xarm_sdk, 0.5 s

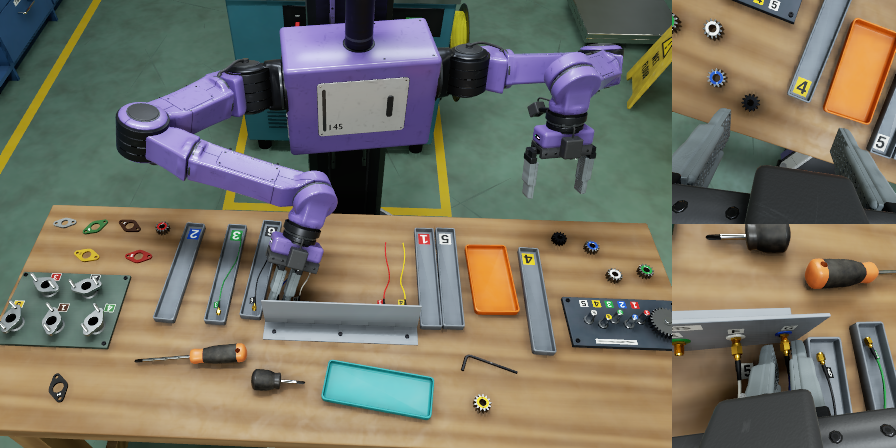R 533 -216 37, 58 -39 -72, -15 -92 38, 15. L 418 331 154, 37 0 -93, 0 -100 0, 94. Base. Camera 1093 -172 950, -62 7 -78, 12 99 0
right.set_servo_cartesian([533.2, -215.7, 36.9, 152.4, -35.9, 8.0])
right.set_gripper_position(134)
left.set_servo_cartesian([418.3, 331.3, 154.1, 179.9, -22.0, 0.0])
left.set_gripper_position(850)
base.move(0.0, 0.0, 0.0)

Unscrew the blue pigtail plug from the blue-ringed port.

right.set_servo_cartesian([534.0, -218.3, 39.8, 236.3, -25.1, -41.4])
right.set_gripper_position(132)
left.set_servo_cartesian([418.6, 330.7, 154.0, 180.0, -22.0, 0.0])
